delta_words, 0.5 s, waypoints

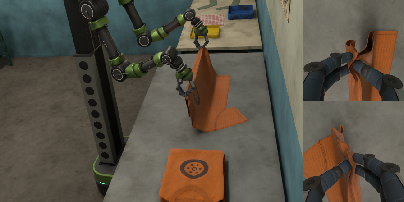R 71 967 1627, 0 100 0, -97 0 25, 2, tips 0 -12 145, 12 6 146, -12 7 147. L 229 967 2219, -1 100 0, 93 1 -36, 0, tips 0 6 144, 12 -9 146, -12 -9 145. Base. Camera 1202, -6 52 85, 99 12 0

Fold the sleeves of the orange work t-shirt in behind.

R right 19 up 19 near 5 tipaway 0 close 2t500525487i500481490m500480489 L right 19 up 19 near 5 tipaway 0t500477486i500519490m500516492 B500500500
